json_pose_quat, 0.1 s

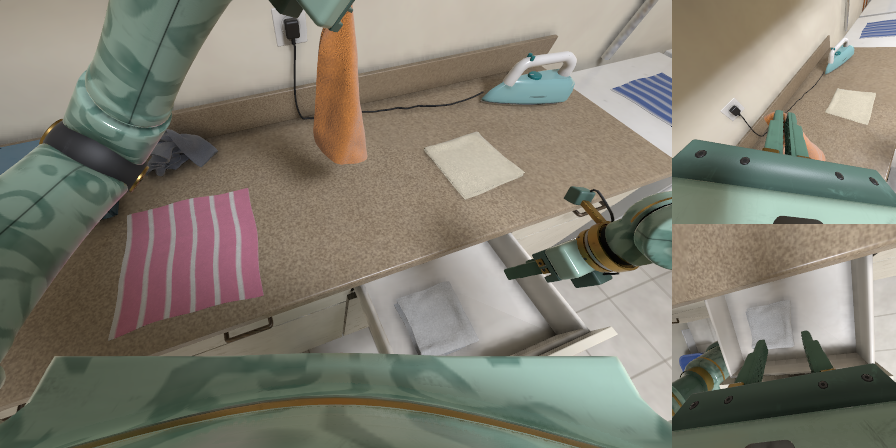R 297 -349 996, 17 21 -96, 36 -92 -14, 48. L 513 -8 1345, 83 -38 -42, -56 -66 -50, 5. Base. Head 0 58. Camera 105 0 1461, 53 0 -85, 0 -100 0
{"right": {"position": [0.297, -0.349, 0.996], "rotation": [0.091, -0.975, -0.173, -0.104], "gripper": 0.048}, "left": {"position": [0.513, -0.008, 1.345], "rotation": [0.043, -0.736, 0.411, -0.536], "gripper": 0.005}, "base": [0.000, 0.000, 0.000], "head": [-0.001, 1.013]}

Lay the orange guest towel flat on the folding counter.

{"right": {"position": [0.325, -0.337, 1.009], "rotation": [0.095, -0.962, -0.210, -0.149], "gripper": 0.051}, "left": {"position": [0.513, -0.009, 1.345], "rotation": [0.115, -0.671, 0.510, -0.526], "gripper": 0.007}, "base": [0.000, 0.000, -0.001]}
